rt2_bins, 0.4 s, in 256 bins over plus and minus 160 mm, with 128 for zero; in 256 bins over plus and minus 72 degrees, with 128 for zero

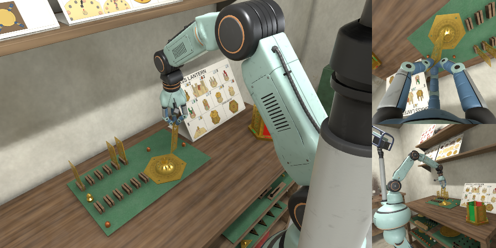R 562 -94 1046, 8 -7 -99, 90 44 4, 0, tips 0 -8 146, 5 4 146, -5 4 146. Base. Camera -61 406 1587, 61 -55 -57, -69 -72 -5

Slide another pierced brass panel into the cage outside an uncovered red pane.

0 101 55 136 126 133 97 219 128 128 128 128 128 128 128 128 128 128 128 128
